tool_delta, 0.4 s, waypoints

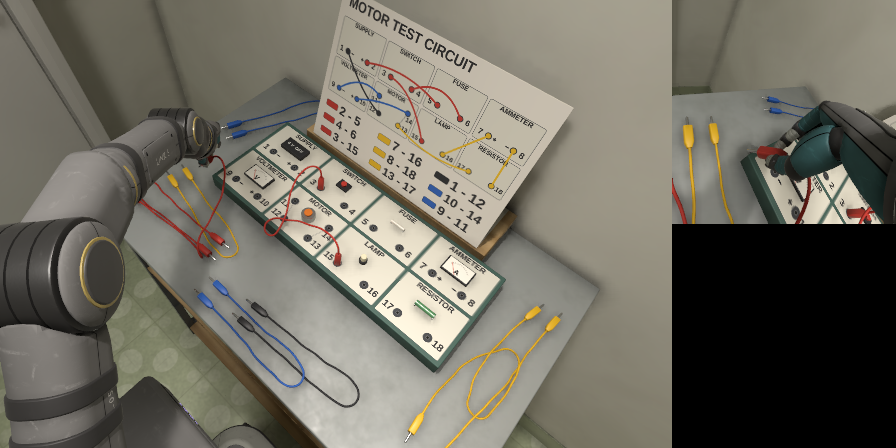R -213 635 546, -12 99 4, 25 0 97, 1, tips 13 29 104, 13 49 105, 5 38 53. Base. Camera 744, 4 84 54, 100 -4 0

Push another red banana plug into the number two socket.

R410555462498446470499t502517494i503483493m500500500 B500500500
